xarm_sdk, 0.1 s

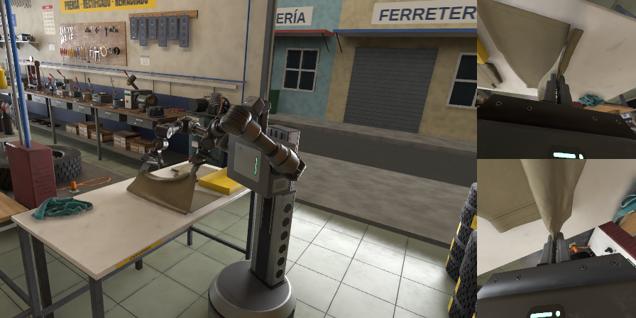R 497 -552 116, 47 -25 -84, 83 46 33, 5. L 376 -144 216, 20 -38 -90, 93 36 5, 4. Base. Camera 1107 1141 757, -60 -75 -29, -79 61 7
right.set_servo_cartesian([497.2, -552.0, 116.0, 158.9, 25.1, 109.5])
right.set_gripper_position(40)
left.set_servo_cartesian([375.6, -143.9, 215.8, 176.6, 25.1, 109.7])
left.set_gripper_position(32)
base.move(0.0, 0.0, 0.0)

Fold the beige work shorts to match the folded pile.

right.set_servo_cartesian([479.7, -558.0, 103.5, 156.6, 25.3, 109.6])
right.set_gripper_position(16)
left.set_servo_cartesian([343.1, -155.3, 207.6, 175.4, 24.9, 109.7])
left.set_gripper_position(44)
